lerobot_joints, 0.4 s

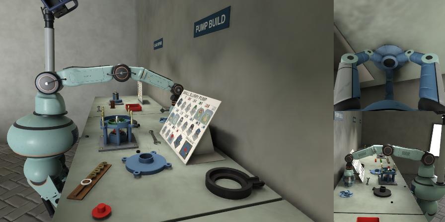R joints 1 71 37 1 66 -46, 696 -13 859, 1 1 -100, 72 70 1, 34, tips 0 -25 133, 22 12 133, -22 13 132. Torso joints 312. Base. Camera 283 -1247 1258, 27 94 -22, 96 -27 1
{"j1.pos": 1.2, "j2.pos": 71.3, "j3.pos": 37.0, "j4.pos": 0.6, "j5.pos": 66.3, "j6.pos": -45.7, "grip.pos": 24, "thumb_x.pos": 0.0, "thumb_y.pos": -25.3, "thumb_z.pos": 132.6, "index_x.pos": 21.7, "index_y.pos": 12.3, "index_z.pos": 132.7, "middle_x.pos": -21.9, "middle_y.pos": 12.8, "middle_z.pos": 132.4, "t1.pos": 312.0, "forward.pos": 0.0, "left.pos": 0.0, "turn_left.pos": 0.0}

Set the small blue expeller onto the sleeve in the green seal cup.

{"j1.pos": 1.2, "j2.pos": 70.8, "j3.pos": 37.5, "j4.pos": 0.6, "j5.pos": 66.3, "j6.pos": -45.7, "grip.pos": 13, "thumb_x.pos": 0.0, "thumb_y.pos": -19.8, "thumb_z.pos": 129.2, "index_x.pos": 11.1, "index_y.pos": 6.9, "index_z.pos": 127.3, "middle_x.pos": -12.9, "middle_y.pos": 7.7, "middle_z.pos": 127.4, "t1.pos": 312.0, "forward.pos": -0.1, "left.pos": -0.2, "turn_left.pos": 0.0}
